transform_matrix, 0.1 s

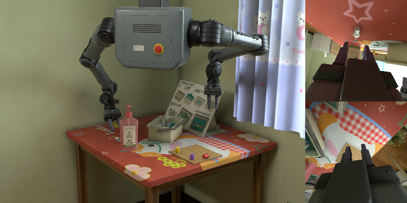R 440 -180 212, 0 0 -100, 15 -99 0, 29. L 287 343 70, -49 -55 -67, 74 -67 0, 44. Base. Camera -1818 -705 815, 90 35 -24, 37 -93 0
right matrix: 0.988 0.152 0.004 0.440 0.152 -0.988 -0.002 -0.180 0.004 0.002 -1.000 0.212; gripper: 0.029
left matrix: 0.457 0.739 -0.495 0.287 0.496 -0.674 -0.548 0.343 -0.739 0.005 -0.674 0.070; gripper: 0.044
base: 0.000 0.000 0.000

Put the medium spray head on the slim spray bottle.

right matrix: 0.988 0.152 0.004 0.440 0.152 -0.988 -0.001 -0.180 0.004 0.002 -1.000 0.212
left matrix: 0.443 0.743 -0.501 0.286 0.501 -0.669 -0.549 0.346 -0.744 -0.007 -0.669 0.065
